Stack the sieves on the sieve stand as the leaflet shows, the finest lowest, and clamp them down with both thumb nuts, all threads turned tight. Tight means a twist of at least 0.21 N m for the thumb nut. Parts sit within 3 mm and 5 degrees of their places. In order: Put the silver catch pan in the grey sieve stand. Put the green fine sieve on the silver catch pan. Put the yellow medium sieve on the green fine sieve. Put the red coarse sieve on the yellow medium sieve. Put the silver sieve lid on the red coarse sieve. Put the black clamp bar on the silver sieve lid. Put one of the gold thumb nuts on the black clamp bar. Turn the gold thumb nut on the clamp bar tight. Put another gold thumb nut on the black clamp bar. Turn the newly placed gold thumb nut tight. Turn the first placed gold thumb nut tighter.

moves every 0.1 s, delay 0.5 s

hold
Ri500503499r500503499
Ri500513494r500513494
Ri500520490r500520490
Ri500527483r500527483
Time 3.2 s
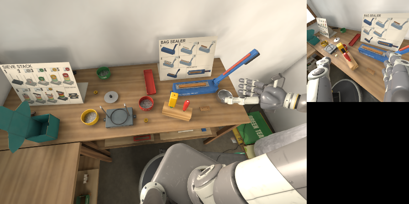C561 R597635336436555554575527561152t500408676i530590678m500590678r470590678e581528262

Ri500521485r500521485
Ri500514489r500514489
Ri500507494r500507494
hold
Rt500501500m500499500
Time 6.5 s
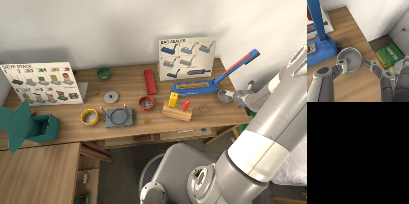C561 R637694368519578559593505464030t500468676i530625657m500522677r470625657e588551299

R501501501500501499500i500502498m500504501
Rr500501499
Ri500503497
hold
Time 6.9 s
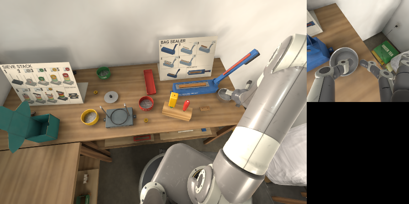C561 R641699371527579555589501455020t500475675i530622659m500518676r470622660e584557307

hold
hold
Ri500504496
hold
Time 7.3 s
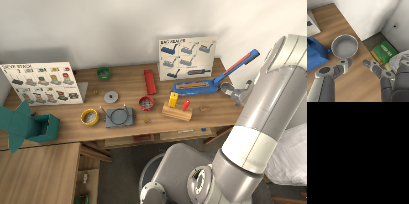C561 R642700371528579555589500454028t500473676i530622659m500524678r470625657e582558309

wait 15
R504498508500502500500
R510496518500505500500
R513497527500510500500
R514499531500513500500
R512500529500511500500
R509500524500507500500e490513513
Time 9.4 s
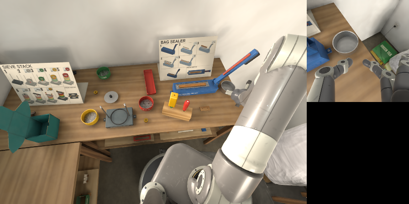C561 R641700371529579555589500454028t500473676i530622659m500524678r470625657e582558309

R506500515500504500500e491511511
R503500508e494506506
R502500503500501499500e497503503
R501500501e498502502
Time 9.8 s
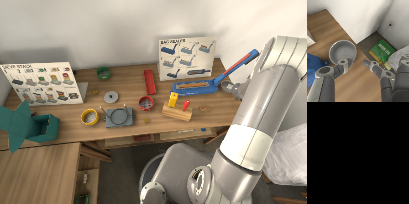C561 R646699380534579551583500445028t500473676i530622659m500524678r470625657e580562313

R500500501e499501501
Re499501501
hold
hold
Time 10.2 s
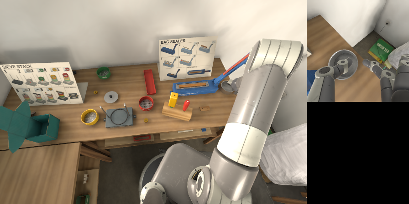C561 R650699389538579547578500437028t500473676i530622659m500524678r470625657e578566317

R501507500t500504500i500503498m500496500
R501515500
R501519500t500504500m500495500
R501517500501500500500t500504500m500495500
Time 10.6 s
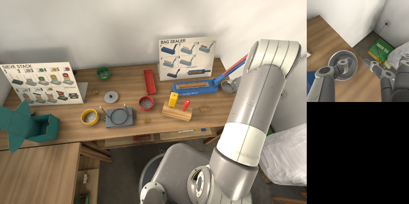C561 R650699390539579547577500436028t500473676i530622659m500524678r470625657e577567317

R501512499t500504500m500495500
R500508500t500504500m500495500
R499506500t500504500m500495500
R500504500t500504500m500495500
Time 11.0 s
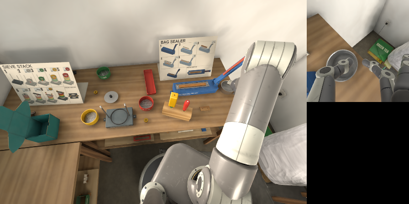C561 R650702390539579547577500436023t500475676i530623658m500522678r470625657e577569319

Rt500504500m500495500
R500500500t500504500m500495500
Rt500504500m500495500
Rt500504500m500496500
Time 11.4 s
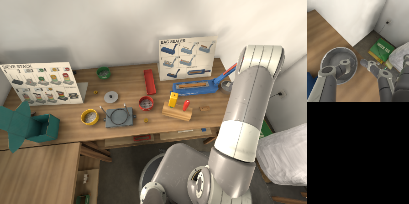C561 R651708390539579548577500436013t500480676i530625657m500516678r470625657e576574322

Rt500499500m500499500
Rt500508496i500497503m500486493r500497503
R500499500t500518491i500493506m500472484r500493506
R500497500t500525487i500493506m500464476r500493506
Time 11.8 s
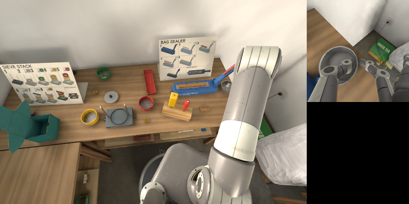C561 R651709390539579548577500436003t500484676i530625657m500510678r470625657e576575323

R500494500i500492506m500465478r500492506
R500490500i500492506m500465478r500492506
R500487500i500492506r500492506
R500485499i500492505r500492505
R500484499i500492505r500492505
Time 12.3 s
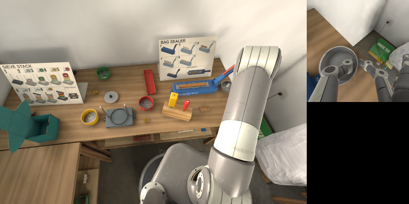C561 R651709390539579548577500436000t500486675i530622659m500506677r470622659e576575323

R500485500i500492505r500492505
R500490501i500492505r500492504
R500494500
hold
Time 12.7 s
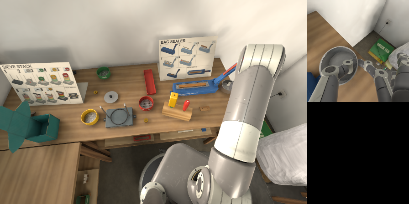C561 R651706390539579548577500436000t500487675i530612667m500506677r470612667e576572321

Rr500495502
hold
hold
R500492493
